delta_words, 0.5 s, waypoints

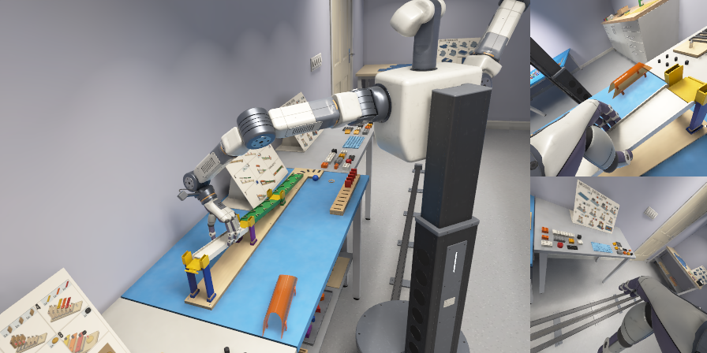R 810 509 1730, 0 100 0, -33 0 94, 96, tips 15 -12 123, 21 106 124, 4 106 125, -13 107 122, -28 104 102. L -212 718 1077, -8 98 -18, -89 1 46, 48, tips 15 -15 124, 21 -78 125, 4 -78 125, -12 -77 122, -27 -83 109. Base. Camera 842, -4 42 91, 100 9 0

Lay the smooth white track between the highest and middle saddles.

R right 0 L down 4 near 1 tipaway 1 tipright 1 close 15t500469492i500518497m500510498r500505499l500500500 B500500500
